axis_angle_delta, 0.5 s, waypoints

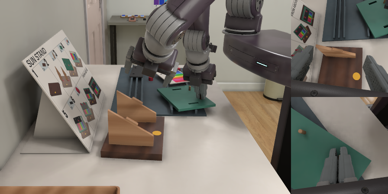R 242 -102 49, -30 -30 -91, -71 70 0, 6. L 480 45 186, -6 -73 -68, -88 36 -31, 94. Base. Camera 711 793 443, -27 -88 -38, -96 29 1

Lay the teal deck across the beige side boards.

right position: 0.0 0.0 3.6; gripper: 0.0
left position: 0.0 0.0 0.0
base: 0.0 0.0 0.0
